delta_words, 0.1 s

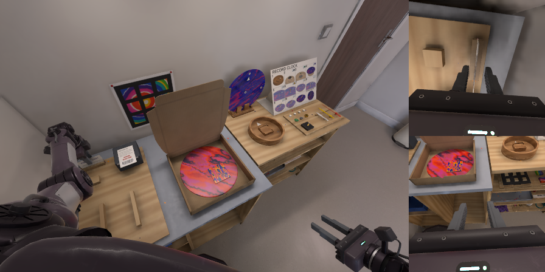R 368 577 136, -38 58 72, 88 0 47, 38. L -576 700 457, -1 100 3, -46 -4 89, 30. Base. Head 17 49. Camera 1579, 0 75 66, 100 0 0

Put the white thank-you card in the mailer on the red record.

R right 0 L right 1 close 30 B500500500
